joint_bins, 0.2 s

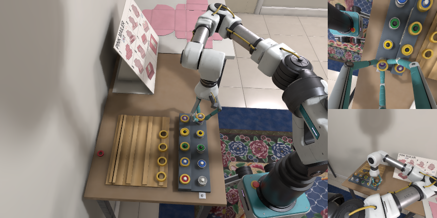R joints 110 66 -82 131 -81 98 -90, 400 -210 54, 0 0 -100, 91 -42 0, 32, tips 0 -22 199, 19 11 199, -20 12 199. Torso joints 163. Camera 651 394 907, -10 -61 -79, -99 14 2

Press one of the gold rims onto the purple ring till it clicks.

124 129 126 129 124 125 128 25 128 128 128 128 128 128 128 128 128 128
